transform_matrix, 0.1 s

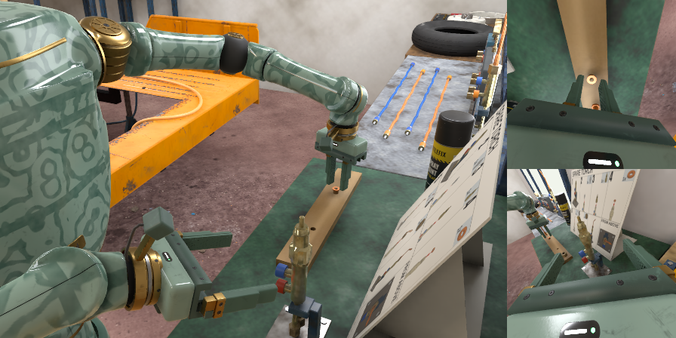R 497 -22 208, 55 79 -26, 82 -57 0, 110. L 470 503 49, -1 0 -100, -94 34 1, 29. Base. Camera 719 -432 602, -39 78 -48, 90 44 -1
right matrix: 0.147 0.820 0.554 0.497 0.216 -0.573 0.791 -0.022 0.965 0.004 -0.261 0.208; gripper: 0.110
left matrix: -0.337 -0.942 -0.008 0.470 -0.942 0.337 -0.001 0.503 0.004 0.007 -1.000 0.049; gripper: 0.029
base: 0.000 0.000 0.000

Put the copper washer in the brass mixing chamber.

right matrix: 0.146 0.820 0.554 0.497 0.216 -0.573 0.791 -0.022 0.965 0.004 -0.261 0.208
left matrix: -0.337 -0.942 -0.007 0.470 -0.942 0.337 0.001 0.503 0.001 0.007 -1.000 0.042
